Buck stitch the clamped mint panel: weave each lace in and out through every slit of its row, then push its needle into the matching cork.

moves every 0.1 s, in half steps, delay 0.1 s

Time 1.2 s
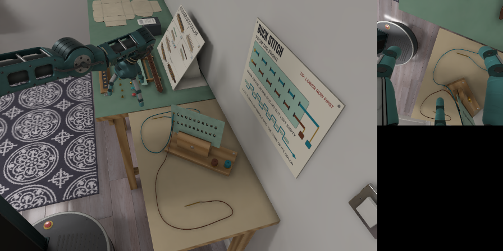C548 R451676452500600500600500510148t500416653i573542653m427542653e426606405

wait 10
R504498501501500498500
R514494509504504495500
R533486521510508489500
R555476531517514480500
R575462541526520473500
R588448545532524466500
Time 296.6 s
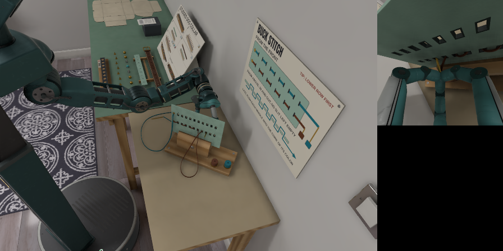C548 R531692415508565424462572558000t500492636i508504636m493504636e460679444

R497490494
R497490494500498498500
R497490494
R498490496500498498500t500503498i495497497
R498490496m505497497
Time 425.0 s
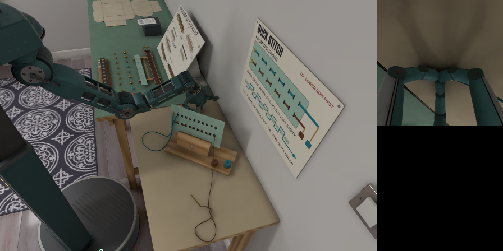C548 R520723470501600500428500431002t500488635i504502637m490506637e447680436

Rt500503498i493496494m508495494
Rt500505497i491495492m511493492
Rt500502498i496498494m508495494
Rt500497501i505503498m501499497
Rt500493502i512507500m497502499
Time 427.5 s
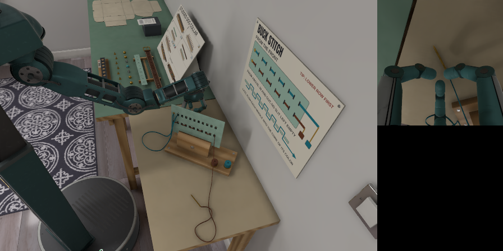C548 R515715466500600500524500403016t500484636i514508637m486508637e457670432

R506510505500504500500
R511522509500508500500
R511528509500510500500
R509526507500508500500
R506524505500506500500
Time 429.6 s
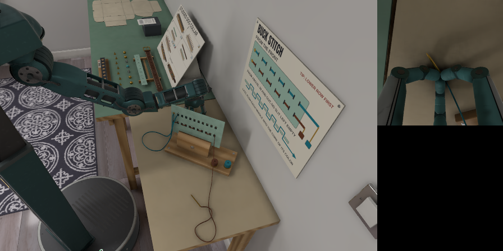C548 R517723466500600500516500401003t500491637i509505637m491505637e456671432

Rt500505496i492495494m507496494
Rt500505495i490494493m508496493
R500496500
R500482500t500506495i489494493m509495493
R500474502498496500500i489494492m509495492
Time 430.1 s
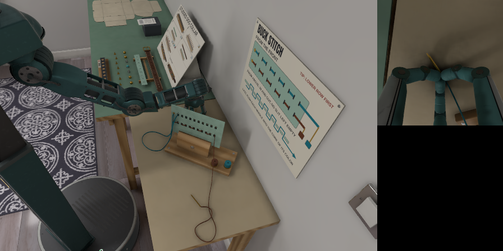C548 R517722466500600500516500401002t500492637i510506637m492504637e456671432

R499474506498488498500t500507494i488493491m510494491
R503478510496480496500
R507482513493470491500t500508493i487492490m511494490
R513486511487460487500
R521484506484452482500t500509493i486492489m512493489
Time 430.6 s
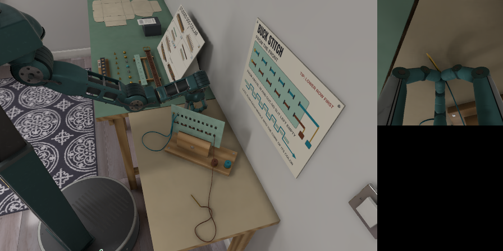C548 R518717468505600496534495406002t500492636i510506636m493504636e458668434

R528484501482448480500
R532484497480446478500t500510492i484491488m513492488
R535484494478444478500
R535484492478444480500t500510491i483490487m514492487
R535482490478446482500t500511491i482490486m516491486
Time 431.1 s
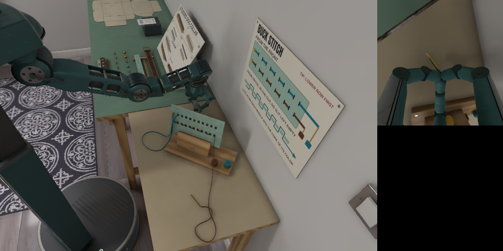C548 R527712467529595487571470436001t500493636i510506636m493504636e461660440

R533482489476446483500
R531482489475444485500t500512490i481489485m516491485
R529482491475444487500
R527482491475444491500
R523484490472444495500
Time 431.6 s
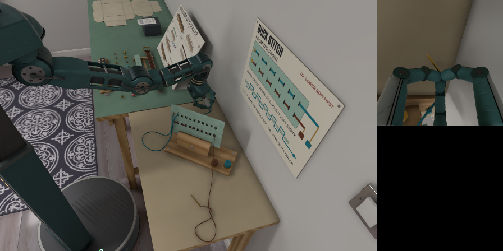C548 R536708464548587488586450486000t500493636i509505637m494504636e462654444

R519482488472444497500
R513484487472444499500
R509484487470446503500
R507486487467448505500
R504486484467448509500
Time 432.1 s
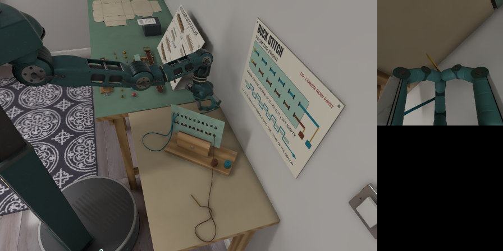C548 R541703461554584492578454543000t500493636i509505636m494504636e463651446

R500488482466448513500t500511492i483490487m514492487
R496488479466450515500t500508494i486492490m511493490
R492488477464452516500t500506495i489494493m508495493
R489488475464454520500t500503497i492496496m505497496
R485488474461456522500t500503498i493496497m504498497
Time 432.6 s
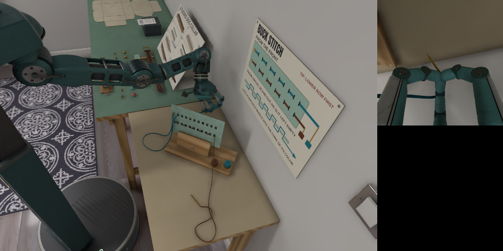C548 R540700455547588489551483584000t500493636i509505637m494504636e462650448

R481486470461458524500
R479484468459462526500
R475482467459464528500
R469482467458466532500
R464478464456468534500
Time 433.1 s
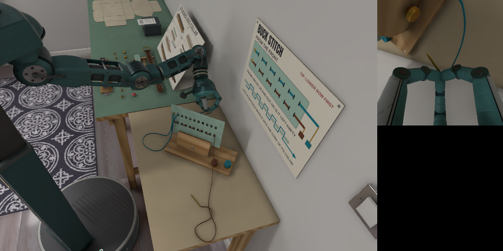C548 R534696446532590471516525595000t500493637i509505637m494504637e460654450

R458474463454472533500
R447476464456474534500
R439478467458478536500
R433484471462482532500
R430490475469486527500
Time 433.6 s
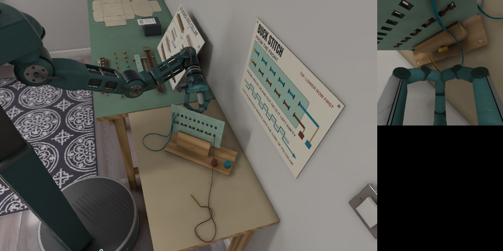C548 R520689436515581443481559578000t500493637i509505637m493504637e453665450

R438496481478488520500
R455498487487492513500
R473500493
R488502497498500502500
hold
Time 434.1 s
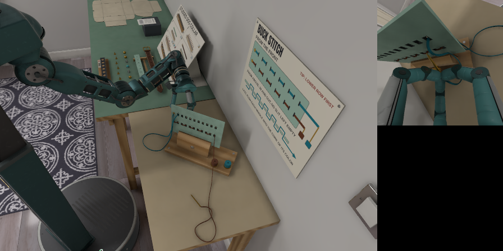C548 R508688432510574433467566568000t500493637i509505637m493504637e443677449

hold
hold
hold
hold
hold
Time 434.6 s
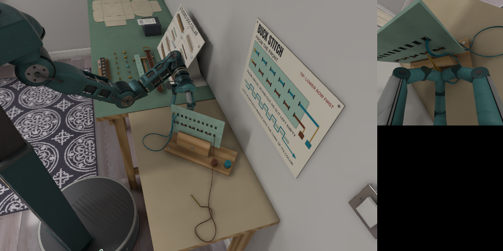C548 R508688432510573433467566567000t500493637i509505637m493504637e443677449

hold
hold
hold
hold
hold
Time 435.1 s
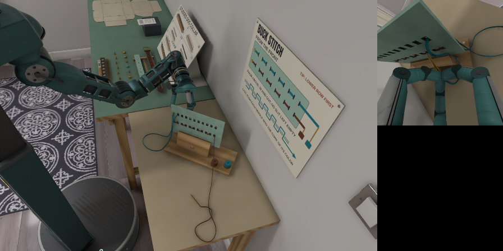C548 R508688432510573433467566567000t500493637i509505637m493504637e443677449

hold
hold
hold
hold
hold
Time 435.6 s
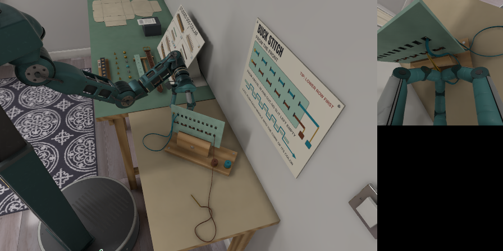C548 R508688432510573433467566567000t500493637i509505637m493504637e443677449

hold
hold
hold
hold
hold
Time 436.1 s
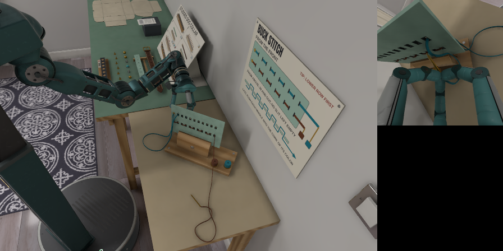C548 R508688432510573433467566567000t500493637i509505637m493504637e443677449

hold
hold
R501494492
R500490484
R500488482
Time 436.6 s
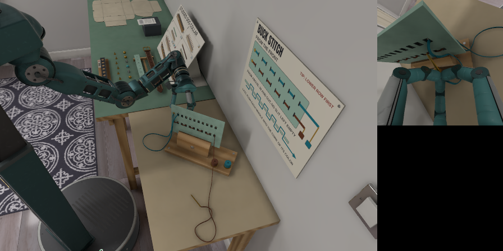C548 R508687431510573433467566567000t500493637i509505637m493504637e443677448

R498490486
R497490488
R497490490
R497488488498500500500
R496490485496500502500
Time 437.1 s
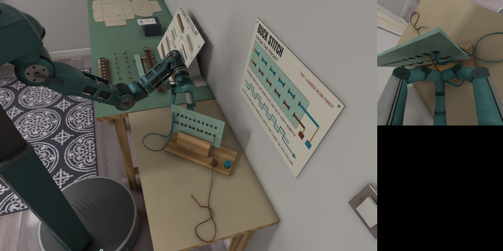C548 R507684428510573433467566567000t500493637i509505637m493504637e443678447

R496490485496500502500
R498490486496500502500
R499494488494500501500
R499498492492500501500
R499500494488500503500
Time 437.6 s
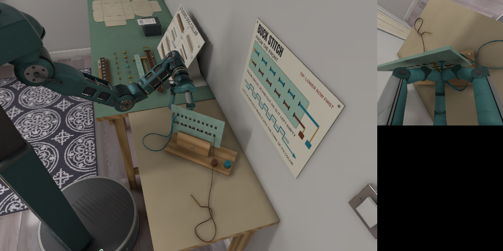C548 R506682424509570429466569564000t500493637i509505637m493504637e443679445

R498502496485500504500
R500504496487500505500
R500504496490500503500
hold
hold
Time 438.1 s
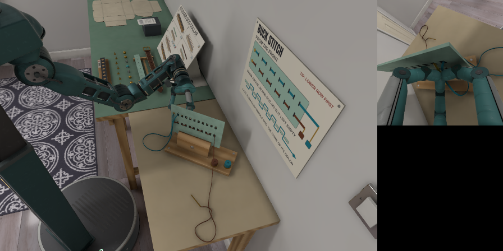C548 R506682424507562422464575556000t500493637i509505637m493504637e442679446

Rt500504497i492495495m506497496
Rt500505496i491495494m506496495
Rm507496495
Ri490494494m508495494
R500506496i491495494m507496495
R500510498t500504497i492495495m505497496
R502514500t500503498i493496497m504497497
R504518504t500502498i494497497m504498498
R503522508m503498498
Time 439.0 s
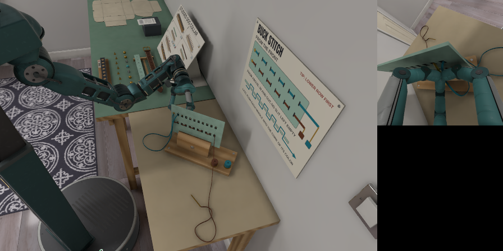C548 R506682424508562422465575556000t500493637i509505637m494504636e442679446

R505526513t500502499i495497498
R505530515t500502499m501499499
R505528513
R501516506
R498510502t500503499i497498498
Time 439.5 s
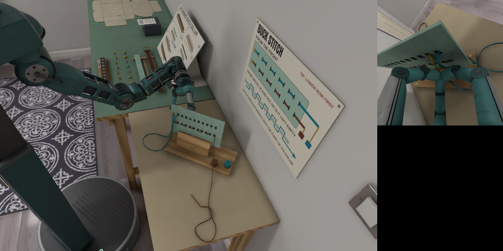C548 R507686426507562422464575556000t500492637i508505637m494504636e442679447

hold
Rm501499499
hold
hold
hold
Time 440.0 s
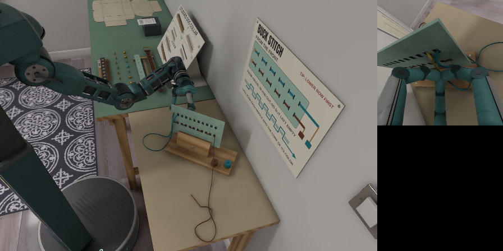C548 R507686426507562422464575556000t500492637i508505637m493504636e442679447

R500494500i496498498m503499499
R502484500t500505497i493496496m505497496
R500476496t500506496i491495494m507496495
R499474492t500505496i494496495m505497496
R497478492t500503498i495497497m503498498
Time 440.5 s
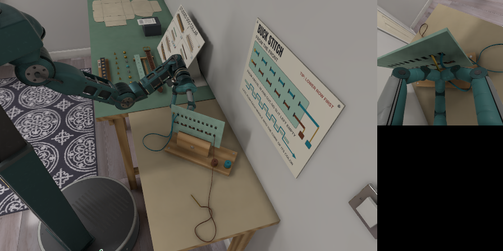C548 R507682426507562422464575556000t500492637i508504637m494504636e443678447

R497482492
R499486494
R499490494t500503498
R499490494
R497490494
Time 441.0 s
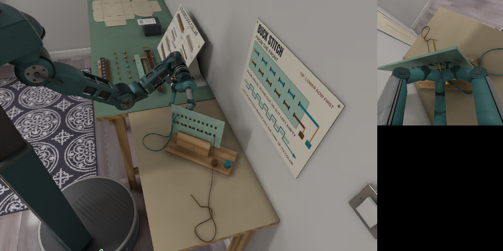C548 R507678424507562422464575556000t500492637i508504637m494504637e443678447

R497490494
R498490496
R498490496
R498490496
hold
